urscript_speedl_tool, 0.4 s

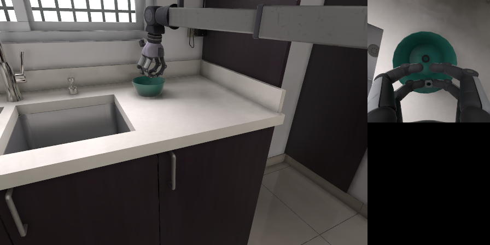R -135 262 988, -12 99 10, 66 0 75, 9, tips 18 -17 128, 18 9 127, -18 14 130, -18 -15 130. Camera 1260, 1 44 90, 100 -3 0

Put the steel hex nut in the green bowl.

speedl(in_tool([0.006, -0.016, 0.002, -0.02, 0.02, 0.05]), a=5)
rq_move(237)
set_thumb([0.000, 0.000, 0.000])
set_index([0.000, 0.000, 0.000])
set_middle([0.000, 0.000, 0.000])
set_ring([0.000, 0.000, 0.000])
